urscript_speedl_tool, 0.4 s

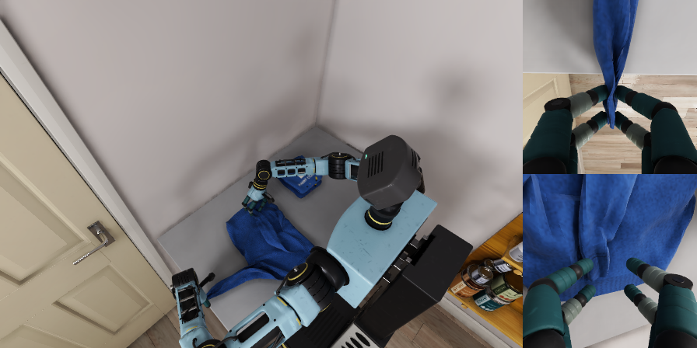R -55 1090 717, -23 95 -23, -68 -32 -66, 37, tips 18 -26 131, 19 26 131, -19 26 131, -19 -26 131. L -246 1093 312, 0 100 0, 69 1 -72, 1, tips 18 11 129, 19 -7 128, -19 -8 129, -19 8 129. Base. Camera 1146, -1 76 65, 100 2 0

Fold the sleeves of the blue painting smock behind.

speedl(in_tool([-0.005, -0.007, -0.059, 0.19, 0.01, -0.09]), a=5) # right
rq_move(171) # right
set_thumb([0.000, 0.000, 0.000]) # right
set_index([0.000, 0.000, 0.000]) # right
set_middle([0.000, 0.000, 0.000]) # right
set_ring([0.000, 0.000, 0.000]) # right
speedl(in_tool([0.000, 0.000, 0.000, 0.00, 0.00, 0.00]), a=5) # left
rq_move(255) # left
set_thumb([0.000, 0.000, 0.000]) # left
set_index([0.000, 0.000, 0.000]) # left
set_middle([0.000, 0.000, 0.000]) # left
set_ring([0.000, 0.000, 0.000]) # left
set_base([0.000, 0.000, 0.000])
